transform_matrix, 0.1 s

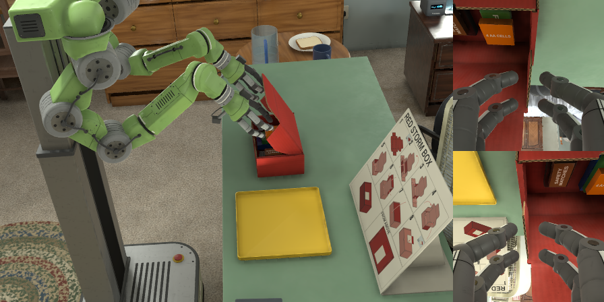R 509 -101 181, 68 1 -73, -2 100 0, 24, tips 18 -20 146, 18 20 147, -18 20 147, -18 -20 147. L 505 112 181, 68 1 -73, -2 100 0, 23, tips 18 20 147, 18 -20 147, -18 -20 146, -18 20 147. Base. Camera 453 -1561 1172, -4 81 -59, 100 -1 -8
right matrix: -0.733 -0.021 0.680 0.509 -0.016 1.000 0.013 -0.101 -0.680 -0.001 -0.733 0.181; gripper: 0.024; thumb: 0.018 -0.020 0.146; index: 0.018 0.020 0.147; middle: -0.018 0.020 0.147; ring: -0.018 -0.020 0.147
left matrix: -0.733 -0.019 0.680 0.505 -0.015 1.000 0.012 0.112 -0.680 -0.002 -0.733 0.181; gripper: 0.023; thumb: 0.018 0.020 0.147; index: 0.018 -0.020 0.147; middle: -0.018 -0.020 0.146; ring: -0.018 0.020 0.147
base: 0.000 0.000 0.000

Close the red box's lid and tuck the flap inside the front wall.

right matrix: -0.734 -0.090 0.673 0.500 -0.101 0.995 0.023 -0.093 -0.672 -0.051 -0.739 0.187; gripper: 0.017; thumb: 0.018 -0.015 0.146; index: 0.018 0.014 0.147; middle: -0.018 0.015 0.147; ring: -0.018 -0.015 0.147
left matrix: -0.807 -0.011 0.590 0.506 -0.021 1.000 -0.009 0.132 -0.590 -0.020 -0.807 0.179; gripper: 0.031; thumb: 0.018 0.026 0.147; index: 0.018 -0.026 0.147; middle: -0.018 -0.025 0.146; ring: -0.018 0.025 0.147
